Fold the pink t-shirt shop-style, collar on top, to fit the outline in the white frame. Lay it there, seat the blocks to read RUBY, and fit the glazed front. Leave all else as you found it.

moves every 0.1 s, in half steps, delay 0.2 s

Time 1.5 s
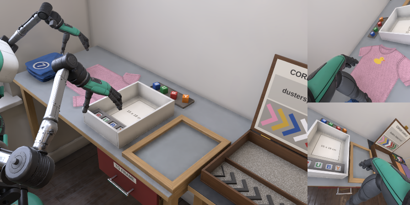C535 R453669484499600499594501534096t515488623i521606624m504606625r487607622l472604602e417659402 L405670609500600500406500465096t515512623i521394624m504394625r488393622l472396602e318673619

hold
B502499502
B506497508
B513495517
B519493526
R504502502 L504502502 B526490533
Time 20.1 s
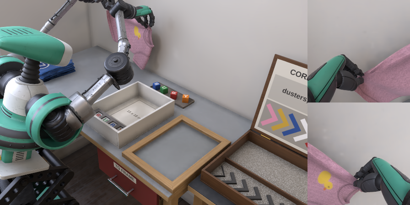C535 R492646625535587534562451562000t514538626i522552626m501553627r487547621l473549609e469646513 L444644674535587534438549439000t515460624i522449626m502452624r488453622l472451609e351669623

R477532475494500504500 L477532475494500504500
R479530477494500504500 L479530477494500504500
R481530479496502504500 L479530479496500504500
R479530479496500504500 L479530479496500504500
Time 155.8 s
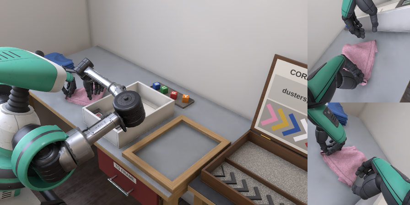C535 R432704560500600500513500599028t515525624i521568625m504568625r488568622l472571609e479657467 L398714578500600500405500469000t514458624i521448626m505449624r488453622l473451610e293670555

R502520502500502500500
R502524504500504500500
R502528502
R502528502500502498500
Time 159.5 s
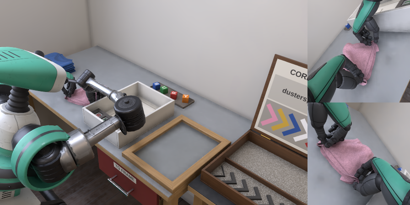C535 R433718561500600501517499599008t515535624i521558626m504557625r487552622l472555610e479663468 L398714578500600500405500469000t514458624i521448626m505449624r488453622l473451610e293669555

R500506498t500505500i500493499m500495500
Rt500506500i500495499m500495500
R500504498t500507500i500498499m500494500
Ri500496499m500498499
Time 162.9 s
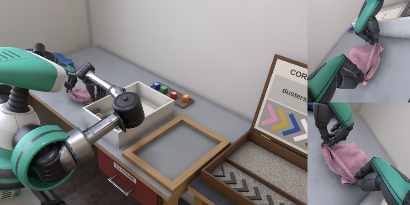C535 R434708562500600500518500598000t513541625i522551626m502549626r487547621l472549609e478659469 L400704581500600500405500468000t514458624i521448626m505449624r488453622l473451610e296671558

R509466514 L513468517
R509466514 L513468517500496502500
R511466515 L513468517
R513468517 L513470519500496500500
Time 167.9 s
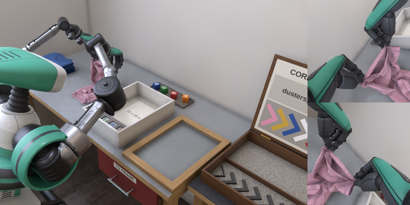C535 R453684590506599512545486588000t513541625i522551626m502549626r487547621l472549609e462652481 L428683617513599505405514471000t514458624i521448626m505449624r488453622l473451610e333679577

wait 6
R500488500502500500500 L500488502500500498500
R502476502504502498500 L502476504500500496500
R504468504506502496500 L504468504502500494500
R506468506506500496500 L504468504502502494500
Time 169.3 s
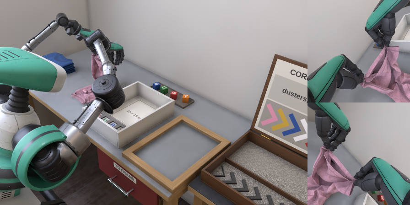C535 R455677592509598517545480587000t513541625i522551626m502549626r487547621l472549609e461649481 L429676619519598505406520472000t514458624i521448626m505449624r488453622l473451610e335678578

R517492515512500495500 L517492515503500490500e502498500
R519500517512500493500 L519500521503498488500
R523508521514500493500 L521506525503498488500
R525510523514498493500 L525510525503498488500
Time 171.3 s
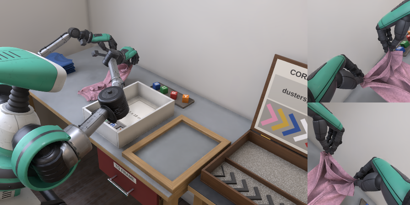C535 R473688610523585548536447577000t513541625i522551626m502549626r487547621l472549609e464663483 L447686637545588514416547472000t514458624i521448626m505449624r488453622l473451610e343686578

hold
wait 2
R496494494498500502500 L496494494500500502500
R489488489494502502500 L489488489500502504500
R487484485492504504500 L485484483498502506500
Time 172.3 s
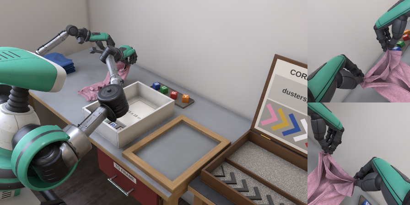C535 R469685606521588542540453579000t513541625i522551626m502549626r487547621l472549609e464660482 L443683633540591513413542473000t514458624i521448626m505449624r488453622l473451610e341684578

R479486479488504507500 L479486479497506510500
R477488479486504507500 L479486477497506510500
R479490479486504507500 L479490477497506512500
R479492479486504507500 L479492475497506514500e492484500
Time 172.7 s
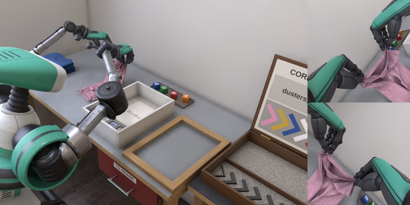C535 R465682602518592534544461581000t513541625i522551626m502549626r487547621l472549609e463657482 L439681628534594509410535476000t514458624i521448626m505449624r488453622l473451610e340682578

R479492479486504507500 L479492475497508514500
R477492479486506507500 L479492475497508514500
R477494479486506509500 L479494475497508514500
R477496479486506509500 L477496475499506514500
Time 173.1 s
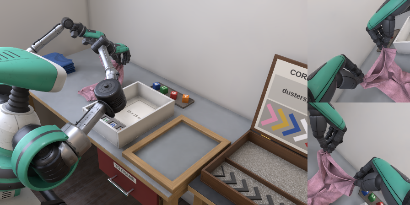C535 R461681597514596525548471583000t513541625i522551626m502549626r487547621l472549609e462654482 L435680623525597506406526479000t514458624i521448626m505449625r488453622l473451610e339680578

R479496477486504509500 L477496473499506514500
R475498475486506507500 L476500471497508514500
R473500473486506507500 L474504471497510512500
R470506471488508507500 L472508469499510512500
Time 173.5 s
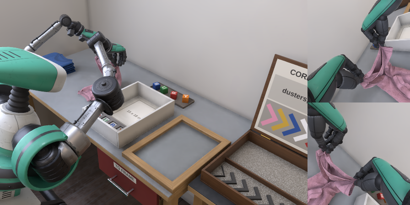C535 R456680592509598516553482583000t513541625i522551626m502549626r487547621l472549609e460652483 L430679618516599503403516484000t514457624i521448626m505449625r488453622l473451610e337678578

R470510471488508507500 L472512469499508512500
R470514469488508507500 L474514469499508512500
R470514471490506509500 L475516473499508512500
R473516473492506506500 L477516475499508510500i497525488
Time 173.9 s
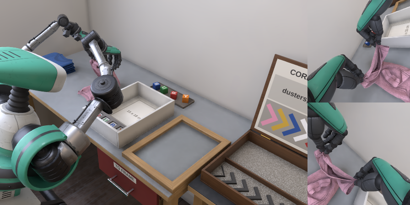C535 R450683586505600507558491581000t513541625i522551626m502549626r487547621l472549609e459651483 L424682612508600502401508489000t514457624i521448626m505449625r488453622l473451610e334679577

R475518475492506504500 L479518475498508506500
R479520479494506502500 L479520479498506504500
R481520481496506502500 L481520481498506504500
R481522483498506502500 L483522483500506504500
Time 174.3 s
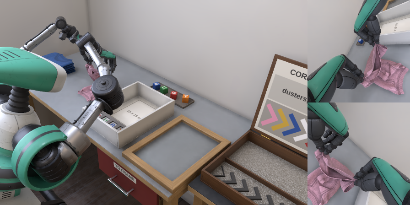C535 R445686581502600503561497579000t513541625i522551626m502549626r487547621l472549609e460651482 L420686607503600501400503494000t514458624i522448626m505449625r488453622l473451610e329679576

R483522483498506502500 L485522483500506502500
R485522485498504502500 L487522485500504502500
R487522487498504502500 L489520487498504502500
R487522489498504502500 L489520489
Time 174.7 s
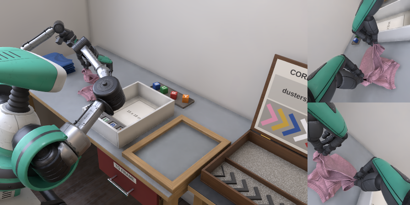C535 R441691578501600502564498576000t513541625i522551626m502549626r487547621l472549609e462652482 L417690604501600501400501498000t514457624i522448626m505449625r488453622l473451610e325680575

R489518491 L491516490e484496495
R494510494498502500500 L494510494500502500500e488494497
hold
hold
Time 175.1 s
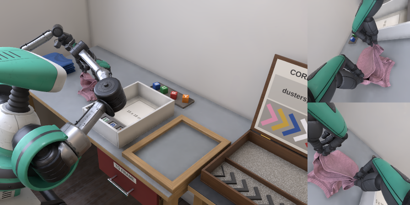C535 R439695576500600501566500575000t513541625i522551626m502549626r487547621l472549609e462653482 L415694602500600500400500500000t514457624i522448626m505449625r488453622l473451610e322680574

hold
hold
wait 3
R498504500 L500504498
R494510502 L500510496
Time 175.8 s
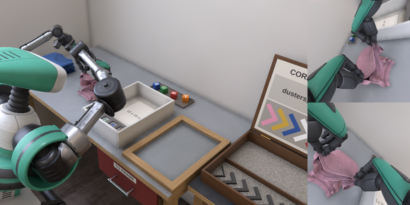C535 R439695576500600500566500575000t513541625i522551626m502549626r487547621l472549609e462653482 L415694602500600500400500500000t514457624i522448626m505449625r488453622l473451610e322680574

R492516502500502500500 L500514496
R494518502 L498516496
R494518500500502500500 L498518496
R494520498500502500500 L498520494
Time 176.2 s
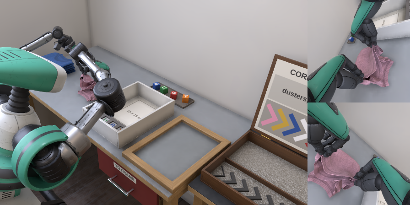C535 R438698577500600500567500574000t513541625i522551626m502549626r487547621l472549609e462654483 L415696601500600500400500500000t514457624i522448626m505449625r488453622l473451610e320680574

R494522498500504500500 L498522494
R494522498 L496522494
R494522496 L496522494
R494522492500502500500 L496520494
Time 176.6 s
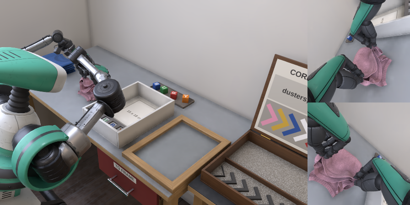C535 R437702577500600500568500573000t513541625i522551626m502549626r487547621l472549609e461656483 L414701600500600500400500500000t514457624i522448626m505449625r488453622l473451610e318681573

R495522490500504500500 L496522494
R497520488500504500500 L494520494
R499518488 L494518494
R499516488500502500500 L494518494
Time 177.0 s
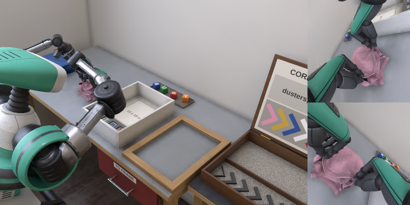C535 R436707575500600500570500572000t513541625i522551626m502549626r487547621l472549609e462657483 L413705599500600500400500500000t514457624i522448626m505449625r488453622l473451610e316681572

R499514488e508510498 L494516496
R499510490500502500500e508516500 L494512496
R500506494
hold
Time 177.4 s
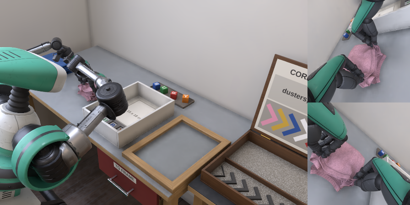C535 R436709573500600500570500571000t513541625i522551626m502549626r487547621l472549609e464659483 L412708598500600500400500500000t514457624i522448626m505449625r488453622l473451610e313681571

hold
hold
L500500500
hold
Rt506536481i497479490m503490494r500502501l500502501 Lt505466481i497521490m499507496r500498500l499498500
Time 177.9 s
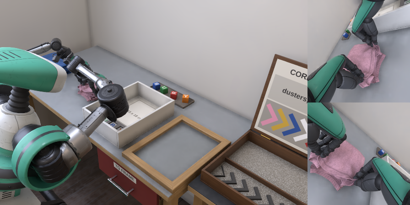C535 R436710573500600500571500571000t513541625i522551626m502549626r487547621l472549609e464660483 L412709598500600500400500500000t514457624i522448626m505449625r488453622l473451610e313681570

Rt504517492i499495497m502501497r500509501l498509502 Lt503486493i499506497m499498499r499489501l497491501
Rt502493499i499511500m501514500r499517501l499518501 Lt501509499i499490499m499487500r500485500l499483501
Rt502483500i499517500m502518500r499520501l501519500 Lt501519500i499484499m500487500r500485500l501483500
Rt502480501i499517499m502515500r500512499 Lt501521501i499483499m500486501r501492499
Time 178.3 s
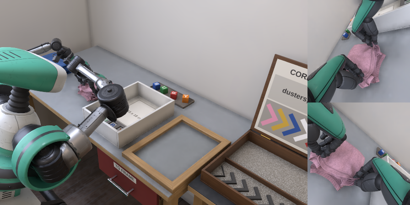C535 R436710573500600500571500571000t514541624i522555626m502555625r487556622l471559610e464660483 L412709598500600500400500500000t514457623i522445626m504444624r487443622l470441611e313681571

Rt500488500i500509499r501506499l501505499 Lt500512501i500491500m500493501r500492499l501494499
Rt500497500i500502500m501502500 Lt500503500i500498500
hold
Ri500499500 Lt500499500
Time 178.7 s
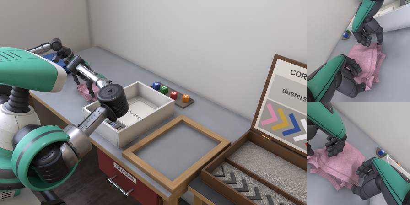C535 R436710573500600500571500571031t515524624i521570625m504569625r488569621l472571609e464660483 L412709598500600500400500500031t515476624i521430625m504431625r487432621l472430610e313681571

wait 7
R500486498 L500488500
R500476498500496500500 L500478500500498500500
R502466498 L500472500500496500500
R502466498500494498500 L500470502500496502500
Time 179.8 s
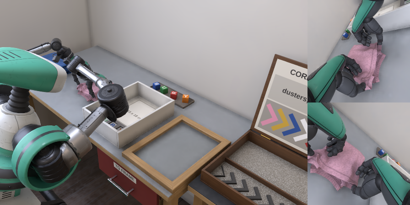C535 R436708573500600500570500571030t515524625i521569625m505569626r488569621l472571609e464659482 L412708599500600500400500500030t515475624i521431625m504431625r487431621l472429610e314681571

R502466500500494498500 L500468502500496502500
R502470502500492500500 L500470504500496500500
R506474504500490502500 L500474504498494500500
R510478505502488502500 L504476506498494500500
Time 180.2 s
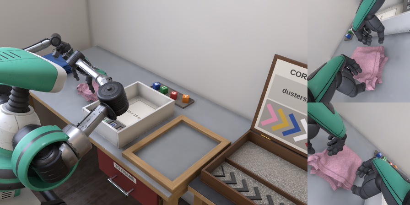C535 R436702572501600500567499574030t515524625i521569625m505569626r488569621l472571609e465656481 L412702599499600500400499497030t515475624i521431625m504431625r487431621l472429610e315680572

R515480511502484504500 L512478509496492500500
R521484515502484504500 L521480513496492498500
R527486521502484504500 L531482516496492498500
R527488525502484504500 L537484520496492500500
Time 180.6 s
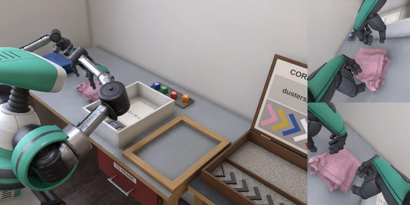C535 R439698574498600501560500580030t515524625i521569625m505569626r488569621l472571609e467656480 L414697600500600498400499492030t515475624i521431625m504431625r487431621l472429610e319681573

R530490529504482504500 L541488522494490500500
R532492528504482504500 L541490522496490500500e545496512
R529496527502484504500 L537496518496490500500
R525498525502484504500 L535498516496492498500
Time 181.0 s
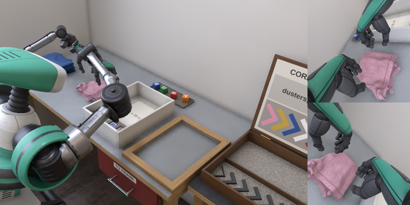C535 R444696579496600502550500587030t515524625i521569625m505569626r488569621l472571609e468658479 L421695605500600494401499486030t515475624i521431625m504431625r487431621l472429610e329682576

R523504523502484504500 L531504516496492498500
R523506525502484504500 L531506514498494498500
R523508523502486504500 L531506512498494500500
R519510523502486504500e492504506 L529508511498494498500
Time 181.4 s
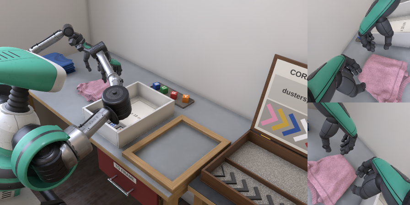C535 R449696585493600503540501592030t515524625i521569625m505569626r488569621l472571609e467661480 L428695608501600491402499480030t515475624i521431625m504431625r487430621l472429610e336681578

R519510521502488504500e492502506 L525508511498494498500
R517510519502490502500 L523512511498494498500
R515510517502490502500 L520512509498496500500
R513510515502492502500 L518510507498496500500
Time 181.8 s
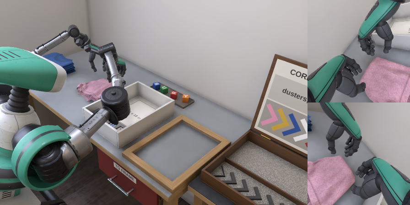C535 R454698589490599503531501595030t515524625i521569625m505569626r488569621l472571609e466663482 L434696610502599489403500477030t515475624i521431625m504431625r487431621l472429610e341682578

R509506510
hold
hold
L500500500
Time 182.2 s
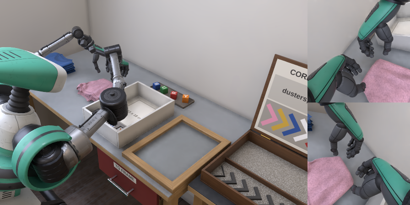C535 R456700592488599503527500596030t515524625i521569625m505569626r488569621l472571609e464664484 L437698612502599488403499474030t515475624i521431625m504431625r487430621l472429610e343683578

hold
R496500496500498500500t500498500i500502500m499502500r500503500l500503500 L496500496t500502500i500498500m500498500r500498500l500497500
R488500491 L488502491
R479502483500500498500i500502500 L477504485502500500500
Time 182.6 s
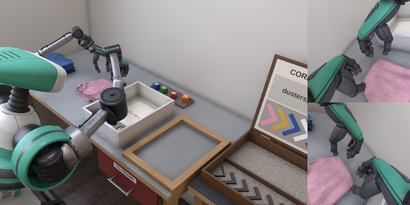C535 R456700592489599503527500596030t515524625i521569625m504569626r488569622l472571609e465664483 L437698612503599488403499474030t515475624i521431625m504431625r487430621l472429610e343683578

R475504477 L471504479
R471504475500500498500 L467504478502500500500
R467504474500500498500 L467506476502500500500
R463506472498498498500 L465506476502500500500
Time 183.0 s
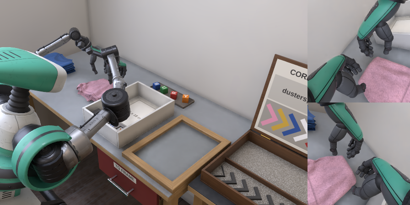C535 R452700589489599503527500596034t515523625i521571625m504571626r488572622l472574609e467664481 L433699609503599489403500474033t515477624i521429625m504429626r487429621l472426610e338684578

R462508470498500496500 L461508474502502502500
R462506470 L459508472502502502500e447488487
R462506470500500498500 L461508472504500500500
R463506472500498498500 L461506472
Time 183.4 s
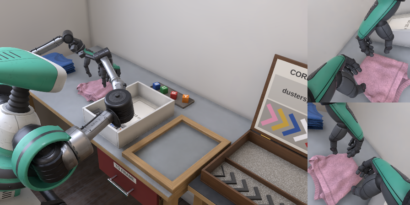C535 R444702583492600502526500596034t515523625i521571625m504571626r488572622l472574609e471662478 L425701604502600491403500475034t515477624i521429625m504429626r487429621l472426610e326683575

R463508472498498498500 L463508474502500500500
R467506474498500496500 L463508476502500502500
R469506476 L467508478
R471504477 L471504479
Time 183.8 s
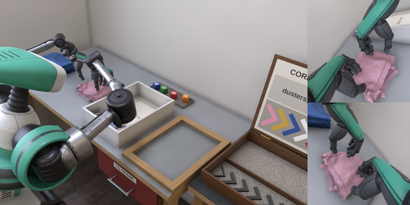C535 R437704577493600502526500597034t515523625i521571625m504571626r488572622l472574609e472661476 L417703598502600494403501475034t515477624i521429625m504429626r487429621l472426610e316681572

R477504479 L475504483502500500500
R483504485500500498500 L481504487
hold
hold
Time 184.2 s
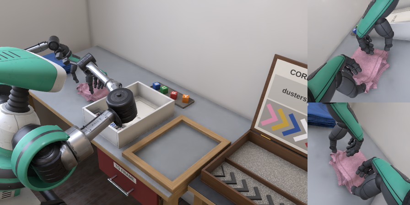C535 R432705573494600502526500597034t515523625i521571625m504571626r488572622l472574609e473660475 L411704595502600495403500474034t515477624i521429625m504429626r487429621l472426610e309678568

hold
hold
R498504500 L500504498
R498510502 L500510500
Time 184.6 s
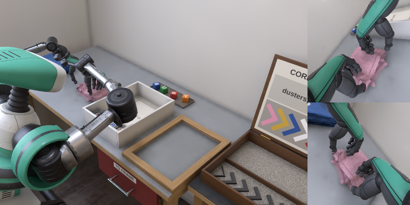C535 R431705572495600502526500597034t515523625i521571625m504571626r488572622l472574609e472660476 L411704594502600495403500474034t515477624i521429625m504429626r487429621l472426610e309678568

R500516502 L500516500
R500520504 L500520500498500500500
R500522502500500502500 L502522498
R498522502 L502522498
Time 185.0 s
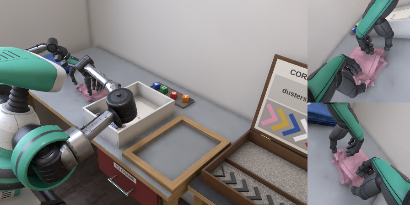C535 R431707573495600502526500597034t515523625i521571625m504571626r488572622l472574609e472661476 L411707594502600495403500474034t515477624i521429625m504429626r487429621l472426610e309678568

R500522502 L502522498
R498522504 L500520498
R500518504 L500518500
R500514502 L500514500
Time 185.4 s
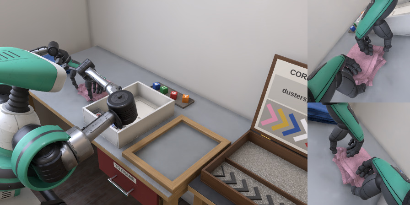C535 R431712574494600502526500597034t515523625i521571625m504571626r488572622l472574609e472663477 L411711594502600494403500474034t515477624i521429625m504429626r487429621l472426610e308679568

R500508500
hold
L500500500
hold
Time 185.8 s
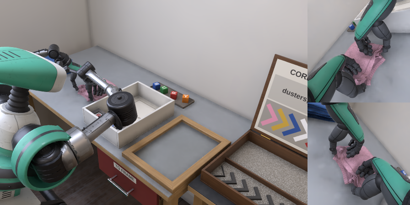C535 R431715574494600502526500597034t515523625i521571625m504571626r488572622l472574609e472664477 L411714594502600494403500474033t515477624i521429625m504429625r487429621l472426610e308679568

Rm501501500
R500500500
R500502500 L500502500
R500504500 L500506498
R498504500 L500508498
R498504500 L500508500m501499499
